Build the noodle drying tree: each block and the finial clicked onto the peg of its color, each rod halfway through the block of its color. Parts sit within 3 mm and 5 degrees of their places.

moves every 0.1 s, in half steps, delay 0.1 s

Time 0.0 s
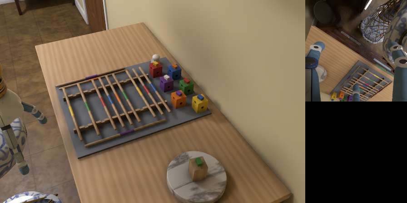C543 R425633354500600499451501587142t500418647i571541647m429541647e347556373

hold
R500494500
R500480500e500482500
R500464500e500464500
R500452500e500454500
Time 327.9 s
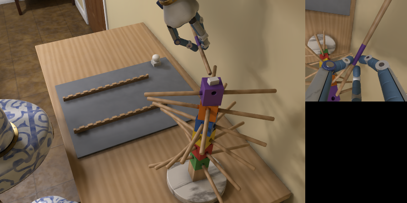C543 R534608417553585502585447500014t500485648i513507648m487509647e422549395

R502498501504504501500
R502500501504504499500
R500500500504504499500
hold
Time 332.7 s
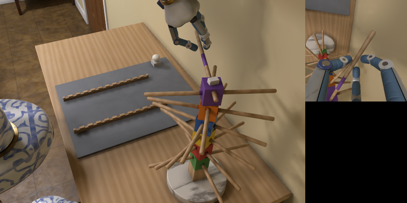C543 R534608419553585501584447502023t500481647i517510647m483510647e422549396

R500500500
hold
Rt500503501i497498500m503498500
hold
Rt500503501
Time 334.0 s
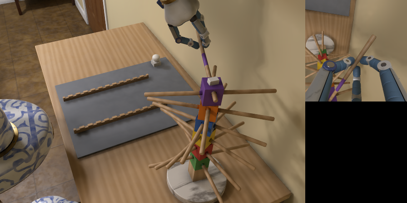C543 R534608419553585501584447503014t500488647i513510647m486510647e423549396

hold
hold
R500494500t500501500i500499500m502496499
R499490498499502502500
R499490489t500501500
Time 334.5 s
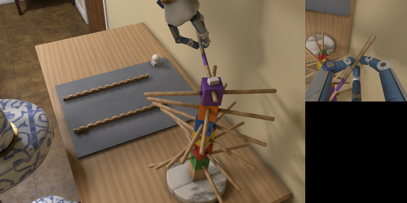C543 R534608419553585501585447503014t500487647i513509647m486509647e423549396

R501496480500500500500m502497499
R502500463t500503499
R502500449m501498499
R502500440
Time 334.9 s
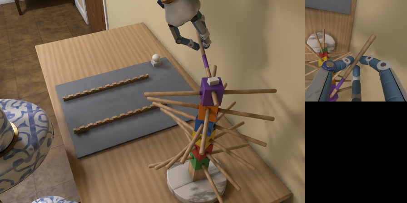C543 R534607415553585501585447502015t500486648i514509647m487509647e422549395

R501500438
R501498436
R501500438
R502500447
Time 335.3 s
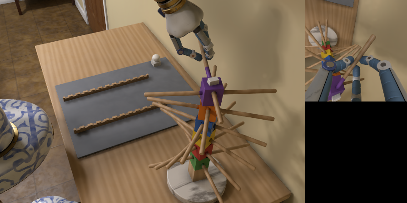C543 R534607402553585501585447502015t500486648i514509647m487509647e421548390

R502500457
R501500475
hold
hold
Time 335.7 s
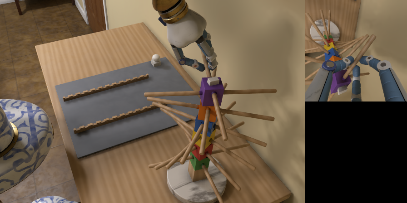C543 R535607393553585501585447502015t500486648i513509647m487509647e420547387

hold
hold
Rt500501500m501499500
Rt500499500i499500500m500499500
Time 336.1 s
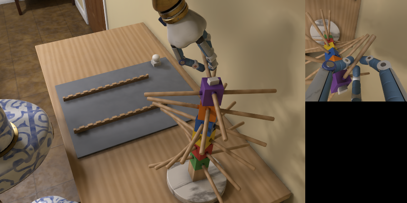C543 R535607393553585501585447502015t500486648i513509647m487509647e420547387

Ri501501500m499500500
Rt500498500i502501500m498501500
Rt500498500i503501500m497501500
Rt500497500i503502500m497502500
Rt500495499i503501500m497501500
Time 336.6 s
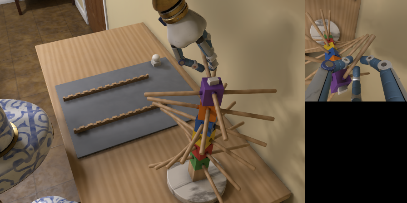C543 R535607393553585501585447502019t500484648i515510647m485510647e420547387

Rt500497499i501500500m499500500
R498496499t500499499i500499500
R490480499t500495499i504501499m496502499
R476466504t500490499i509504499m491505499
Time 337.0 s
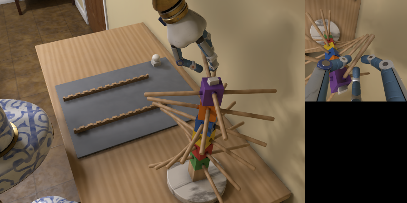C543 R535607393553585501585447502024t500480647i517511647m483510647e420547387

R462468525503498503500t500488500i511506500m489506500
R455484550507496506500
R455512579510492509500t500496500
R458538600512490510500i502501500m498501500
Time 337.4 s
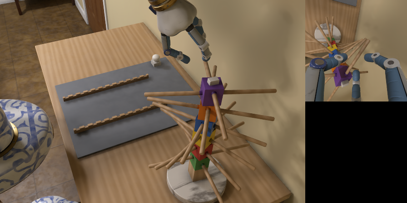C543 R528602398551586503586448502045t500469647i526515647m474515647e415545387

R463558610516488511500
R467564611519486514500
R470568608521486514500
R472572608522484512500
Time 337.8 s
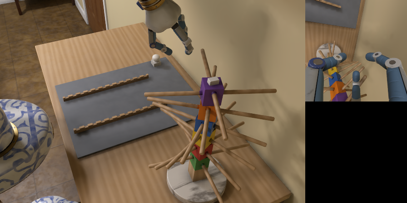C543 R520612421544588516589455504049t500468647i528516647m472516647e414545390

R474572607522484512500
R477574606523484513500
R477578604523484513500
R479578604524484511500
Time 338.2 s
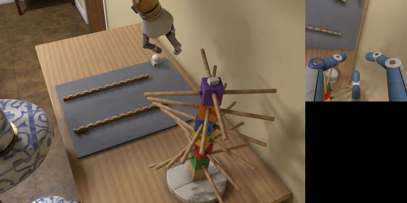C543 R514627444533588534592462508049t500468647i528516647m472516647e421548394

R479578604525486509500e560536506
R481578605523488508500
R482578603519488507500
R482578603517490505500
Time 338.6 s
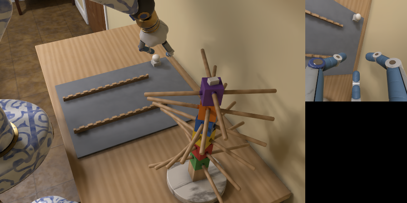C543 R509644466523583550594467512049t500468647i528516647m472516647e433555396

R481582605513494504500
R483582605508496502500
R485584606
R488584603502500499500
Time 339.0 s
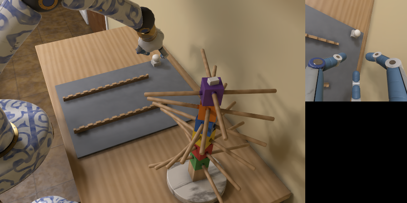C543 R505660488517580558594470514049t500468647i528516647m472516647e444567405

R491578591
R495570579
R499554558
R502536538
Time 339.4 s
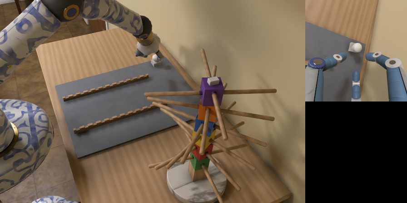C543 R503677508516579559594470514049t500468647i528516647m472516647e448581420

R504518516
hold
R500500500
hold
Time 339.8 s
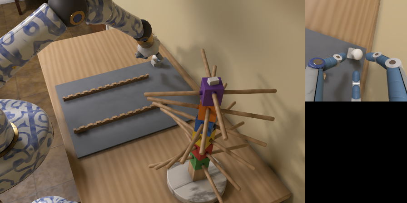C543 R503682513517579559594469514049t500468647i528516647m472516647e449586424

R501502502
R506512510500498500500
R512524518
R511534526502498501500
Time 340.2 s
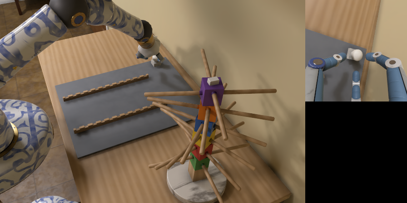C543 R504683514517579559594469515049t500468647i528516647m472516647e449587425

R511536528
R508530523
R504522516
R502512507
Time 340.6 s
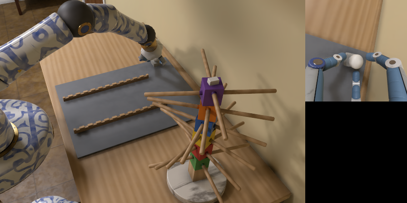C543 R506690519516579560594470515049t500468647i528516647m472516647e451596429

hold
hold
R500498500
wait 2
Rt500505500i496497500m505497500
hold
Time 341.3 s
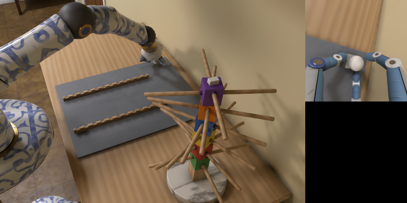C543 R506691520516578560594469515049t500468647i528516647m472516647e451598430

Rt500505500i496498500
Rt500505500i496498500m505497500
Rt500505500i496498500m505497500
Rt500505500i496498500m505497500
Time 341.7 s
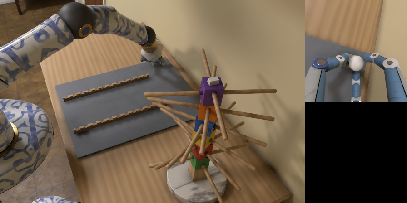C543 R506691520516578560594469515036t500474647i523513647m478513647e451598430

Rt500505500i496498500m505497500
Rt500505500i496498500m505497500
Rt500501499i498499499m503498498
Rt500504498i494496497m507496496
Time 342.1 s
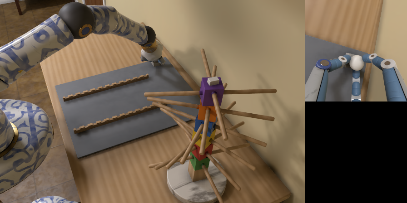C543 R506691520516578560594469515029t500478647i521512647m481511648e451598430

Rt500507496i490494495m511494494
Rt500508497
Rm509495496
hold
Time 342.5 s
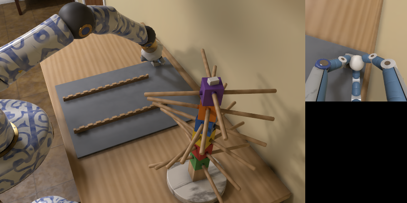C543 R506691520516578560594469515027t500479646i520511646m482510646e451598430

hold
R500482500
R501462498
R501448490
R502440478
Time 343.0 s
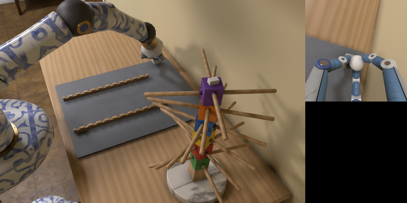C543 R506686520516578560594469515027t500479646i520511646m482510646e450596430

R507428454
R507418431
R510414411
R510414403
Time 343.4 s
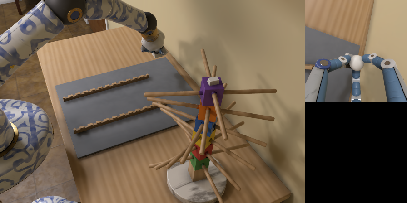C543 R507671509517578560594469515027t500479646i520511646m482510646e449583422

R512418397495506503500
R513420394492516506500
R513422394491524510500
R513424392488532513500
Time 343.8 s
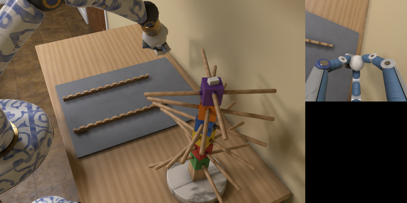C543 R510654487519580556595471508027t500479646i520511646m482510646e443567408

R513426392486538513500
R513426392486544513500
R513426392487548511500
R514428390485552508500
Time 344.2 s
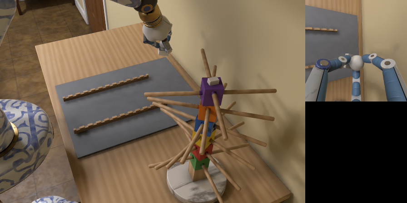C543 R513639464526586543596479483027t500479646i520511646m482511646e431555403

R514430390486556506500
R516430390488558505500
R518432389489560501500
R518432389490560497500
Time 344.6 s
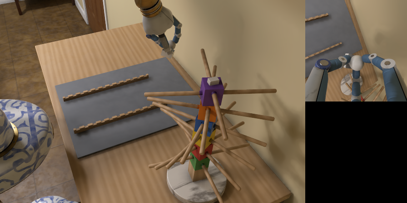C543 R516625441536590524584481449027t500479646i520511646m482511646e420549400

R518432389491560495500
R519434387492560492500
R521436387495558488500
R521436387496556486500
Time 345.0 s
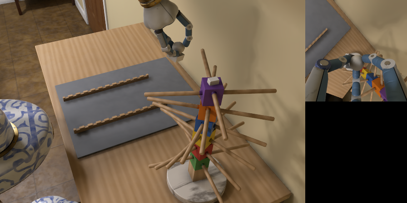C543 R520611417545589502554475420027t500479646i520511646m482511646e413545397

R523436386498552485500i489495495m508495496
R528438385498548483500
R532442386498542483500
R534448391498536483500
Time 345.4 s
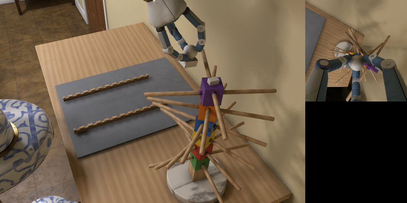C543 R525598393552584485520470407027t500479646i520512646m482510646e410544394

R538460407500528485500
R541474426499522487500
R533496455
R522510481499506496500
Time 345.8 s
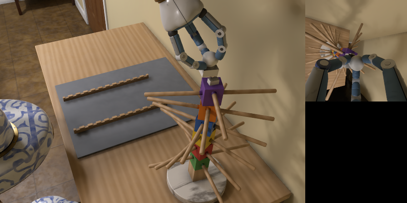C543 R532591375556579475499470405027t500479646i519512646m482510646e415546394

R509510496i491494496m509495497
hold
hold
hold
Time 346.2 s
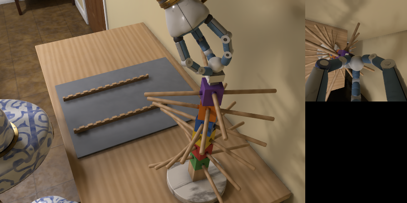C543 R534592374557578474498470405027t500479646i520511646m482510647e417547394

R500504500499496498500
R501508502499492498500
R500510500498492499500
R501512498500494500500
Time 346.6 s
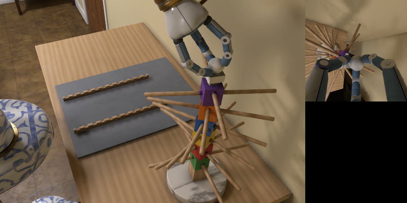C543 R534593374558577475501469405027t500479646i520511646m482510647e417546394

R501512498500496500500
R500512500
hold
hold
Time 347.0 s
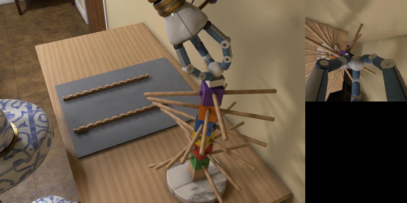C543 R535596374559577476503469405027t500479646i520511646m482510647e416546393

hold
R501508498
R500514500
R500512500
Rt500506498i491495496m507497497
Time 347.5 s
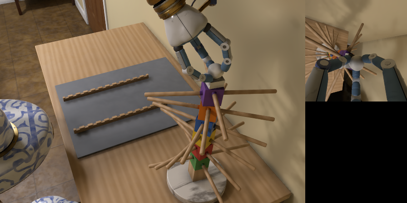C543 R535597374559577476503468405027t500479646i520511646m483510647e416546393

Ri489494496m507496497
hold
Rt500504498i492495497m505497498
Rt500501499i497498499m502499499
Rt500499500i500501500m499500500
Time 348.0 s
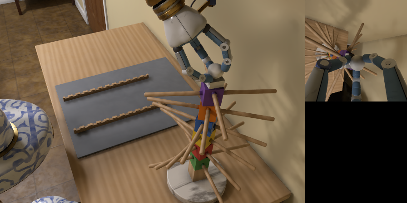C543 R534597374559577476503468405027t500480646i521512646m483510646e416546393

Rt500499500i501501500m499501500
Rt500498500i501501500m498501500
Rt500497500i501501500m497501500
Rt500494500i504502500m492504500
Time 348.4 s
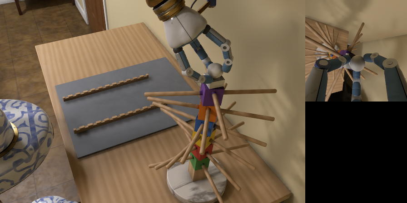C543 R535598374559577476503468405030t500478646i524513647m483511646e416546393

Rt500489500i509506499m486507500
Rt500484501i513508500m479510500
Rt500482500i516509500m474513499
Rt500481500i516509500m480511499
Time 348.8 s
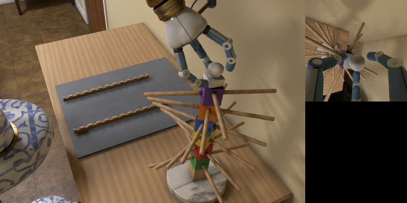C543 R535598374559577476503468405058t500464647i533519646m468519646e416546393

Rt500483500i514508500m487507500
Rt500489500i508505500m495503501
Ri503502500
hold
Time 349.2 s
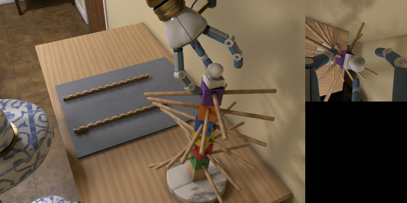C543 R535598374559577476503469405094t500445647i548528647m452528646e416546393

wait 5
R498498499
R491488502
R484476506
R482462505
R487458503
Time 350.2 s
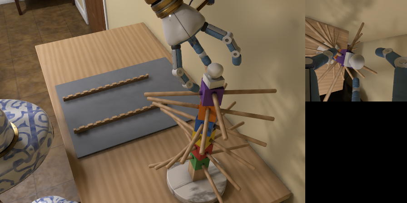C543 R533595374559577476503469405094t500445646i548528647m452527647e414545393

R495464495504504499500
R500474484509508498500
R502486469514512496500
R503494459516516494500
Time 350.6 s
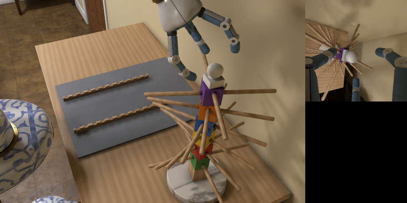C543 R531588373559578477500471404094t500445646i548528647m452527647e413545392

R502498455519518493500
R502500457519520493500
R500500463516518494500
R500500469514514495500
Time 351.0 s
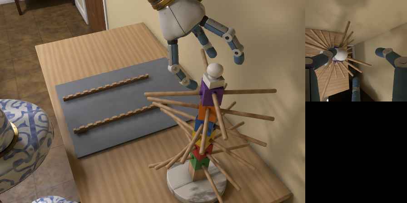C543 R532587365560577479487484402094t500445646i548528647m452527647e414545389

R501500482
hold
hold
R501508502
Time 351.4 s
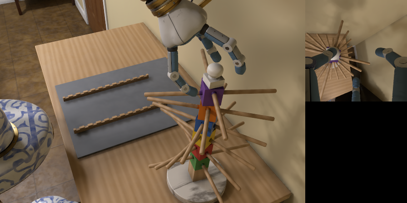C543 R532588360560577480481491402094t500445646i548528647m452527647e414545388

R502516501
R502518501
R502518501
R502520499
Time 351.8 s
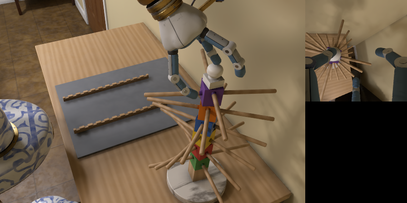C543 R532590361560577481481491402095t500444646i548528647m452527647e414545388

R502522499
R502522499
Rt500502501
hold
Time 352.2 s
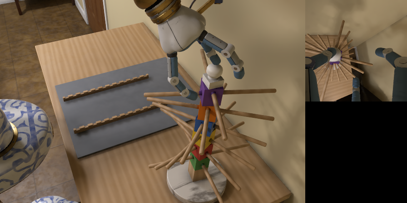C543 R532590361562577482480493402095t500444646i548528647m452527647e414545388

hold
R502512499t500502502
R502508499
R501502498
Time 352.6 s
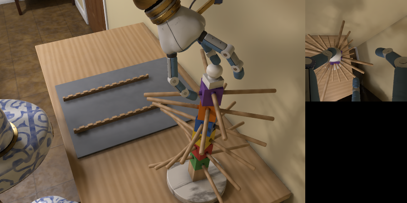C543 R532590361562577483480494402095t500444646i548528647m452527647e414545388

R501496498
R501490498
R499484498t500502500
R499486498t500501499
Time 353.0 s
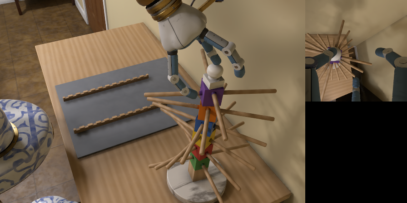C543 R532589361560577481481492402094t500445648i548528647m452527647e414545388

Rt500499499
hold
hold
R489486516495498503500t500497500i503502500m498502500
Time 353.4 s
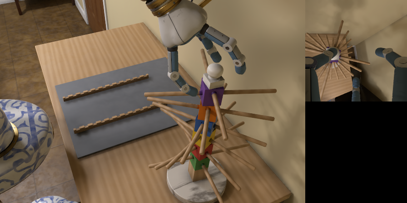C543 R532588360560577480481490402094t500445647i548528647m452527647e414545388

R479476538490494506500t500491500i507504500m493504500
R469480574478486511500t500486500i512507500m488507500
R463496604469478516500t500484500i515508500m485509500
R458518621459472520500t500483500i516509500m484509500
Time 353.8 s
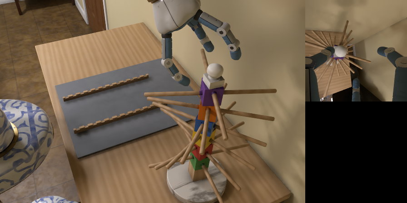C543 R528584368558578477486482403109t500437647i554531647m446531647e411544390

R454536620456468525500t500486500i512507500m488507500
R454554614455468527500
R460566607457470528500
R478572594464474525500
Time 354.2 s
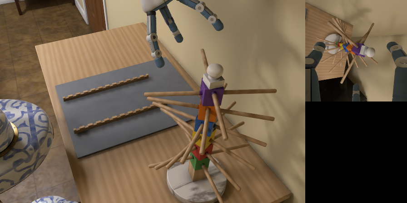C543 R519591392552578465512453412142t500418647i571541647m430541647e407543396

R498572574473480522500
R516556546484486514500
R525534523492492508500
R517514507
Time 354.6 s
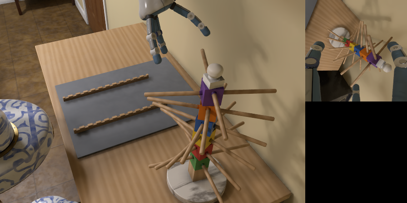C543 R517605408546577456532439427142t500418647i571541647m429541647e413547406

hold
hold
hold
hold
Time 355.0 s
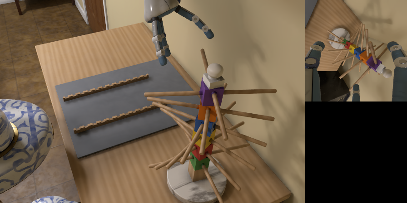C543 R519606409546577456534439429142t500418647i571541647m429541647e415549408

R500500500
R500500500
hold
hold
